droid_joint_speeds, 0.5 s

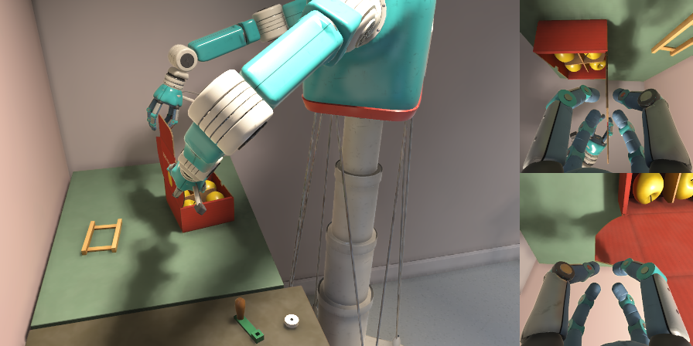R joints 71 7 -73 43 73 -50 -37, 592 35 232, 29 33 -90, 1 94 34, 26, tips 0 -20 123, 19 0 123, 0 19 123, -19 0 123. L joints 28 73 -74 113 4 -9 9, 388 264 197, 52 -57 -64, 23 81 -54, 25, tips 0 20 123, 20 0 123, 0 -19 123, -20 0 123. Torso joints 663. Base. Camera -114 1135 733, 29 -84 -46, -94 -33 0

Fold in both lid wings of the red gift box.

[-0.07, -0.19, 0.03, -0.35, 0.03, 0.12, -0.22, 0.79, 0.000, 0.000, 0.000, 0.000, 0.000, 0.000, 0.000, 0.000, 0.000, 0.000, 0.000, 0.000, 0.04, -0.21, -0.03, -0.19, 0.00, -0.03, -0.02, 0.79, 0.000, 0.000, 0.000, 0.000, 0.000, 0.000, 0.000, 0.000, 0.000, 0.000, 0.000, 0.000, 0.000, 0.000, 0.000, 0.000]
